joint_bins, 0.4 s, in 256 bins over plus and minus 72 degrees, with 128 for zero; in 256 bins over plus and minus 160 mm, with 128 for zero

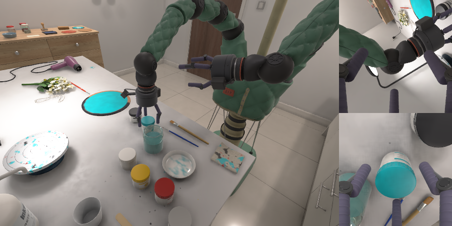R joints -1 62 7 56 -24 57 -139, 691 -153 58, 0 0 -100, -45 -89 0, 75. L joints 1 18 46 69 70 58 -38, 607 -33 294, 20 -94 -26, -6 26 -96, 84. Torso joints 199. Camera 1029 281 497, -60 -55 -59, -70 71 5

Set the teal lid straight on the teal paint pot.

128 128 128 128 128 128 128 91 128 128 128 128 128 128 128 211 128
